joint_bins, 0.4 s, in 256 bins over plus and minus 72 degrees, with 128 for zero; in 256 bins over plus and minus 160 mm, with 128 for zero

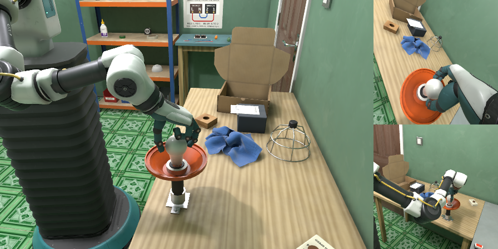R joints 19 49 86 63 -72 -25, 495 -487 196, -1 -1 -100, 93 36 -1, 58, tips 16 10 124, 24 83 125, 6 83 126, -10 41 64, -22 40 56. Torso joints 448. Base. Camera 496 -1055 574, 4 87 -49, 100 -6 -1

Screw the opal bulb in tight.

156 119 95 136 96 66 120 127 136 128 128 120 128 128 120 128 128 128 129 129 127 130 128 128 128 128
